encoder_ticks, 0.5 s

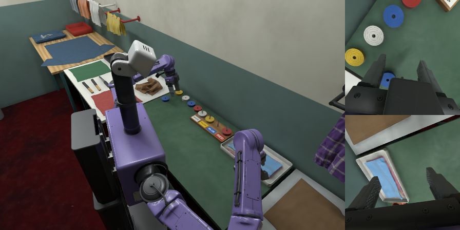R joints 107 74 97 127 -49 -110 -6, 442 -244 183, 33 9 -94, -94 -9 -34, 93. L joints 141 103 56 106 -44 -121 6, 410 493 105, 16 -19 -97, -69 -72 3, 66. Torso joints 611. Base. Camera -2 -633 887, 25 73 -63, 94 -35 -3
3262,2885,3156,3498,1489,802,1982,93,3655,3219,2685,3255,1550,668,2113,66,611,0,0,2048

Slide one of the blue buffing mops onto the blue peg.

3262,2885,3156,3498,1489,802,1983,93,3654,3340,2703,3198,1470,610,1980,66,611,0,0,2048
